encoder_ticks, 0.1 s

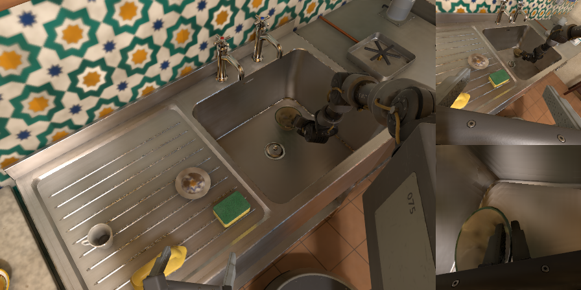R joints 11 55 -102 51 9 -48 19, 182 -768 667, 22 -77 -60, -90 8 -43, 10. L joints 70 36 -50 117 -61 16 -91, 461 32 1229, -8 -88 -46, -99 0 16, 110. Torso joints 849. Camera 403 200 1851, 8 -55 -83, -99 -14 0
2176,2675,885,2630,2156,1502,2268,10,2846,2460,1476,3377,1353,2227,1010,110,849

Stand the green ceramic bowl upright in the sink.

2169,2651,890,2590,2151,1517,2276,0,2845,2461,1476,3378,1353,2227,1010,110,849
